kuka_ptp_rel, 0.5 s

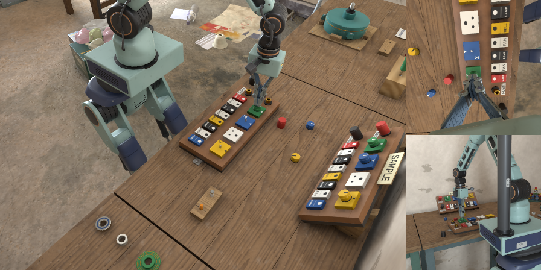R joints -17 25 3 116 -2 40 -80, 437 145 86, 0 0 -100, -98 -21 0, 0. Torso joints 346. Base. Camera 770 -602 777, -41 54 -74, 79 61 2

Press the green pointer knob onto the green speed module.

PTP_REL {A1 -0.02, A2 3.12, A3 -0.01, A4 0.05, A5 -0.34, A6 -3.00, A7 0.28}
GRIP(0.5)
